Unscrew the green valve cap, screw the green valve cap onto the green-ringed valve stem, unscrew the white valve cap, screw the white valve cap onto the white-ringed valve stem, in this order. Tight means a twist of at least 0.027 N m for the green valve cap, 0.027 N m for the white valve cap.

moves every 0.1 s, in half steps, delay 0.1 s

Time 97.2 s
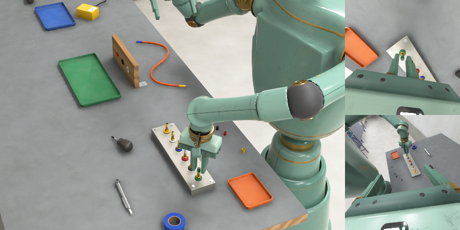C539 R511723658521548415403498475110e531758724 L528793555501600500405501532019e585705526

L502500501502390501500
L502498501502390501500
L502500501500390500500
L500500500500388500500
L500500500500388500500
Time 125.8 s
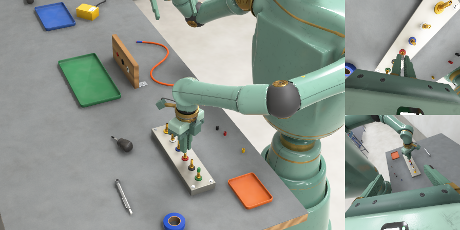C539 R511723658521548415403498475110e531758724 L519792576501600500563500578009e576714538

L500498500502488501500
hold
hold
L500500500499500502510
hold
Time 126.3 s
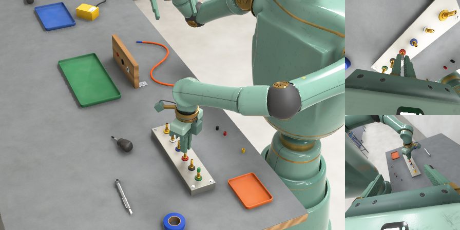C539 R511723658521548415403498475110e531758724 L519792576500600500555500583009e576715538

hold
hold
L503498499500508500500
L503498499500546500500
L500500500500588500500
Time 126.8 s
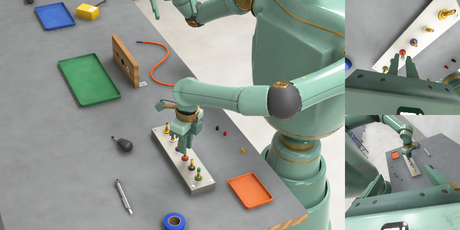C539 R511723658521548415403499475110e531758724 L519792576500600500561500580019e576715537

L500500500500606500500
L500498500499610502500
L502498501499610502500
L502500501498610499500
L502500501498610499500
